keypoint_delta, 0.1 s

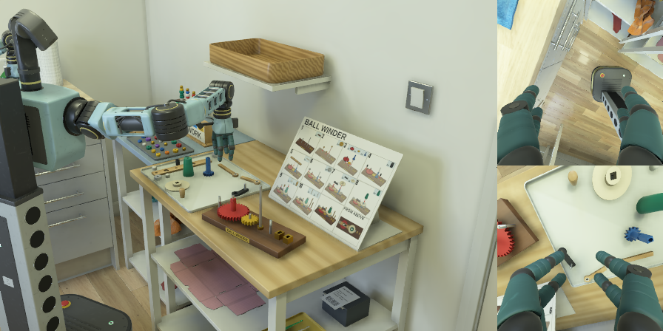R -85 678 1665, 1 100 -1, -27 1 96, 43, tips 19 -29 131, 19 30 131, -19 29 131, -19 -30 131. L -891 574 2002, 0 100 0, 89 0 -46, 112, tips 19 66 131, 19 -66 131, -19 -66 131, -19 66 131. Base. Camera 1620, 0 40 92, 100 0 0

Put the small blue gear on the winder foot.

R472516583519500514480498495t500500500i500500500m500500500r500500500 L500500500
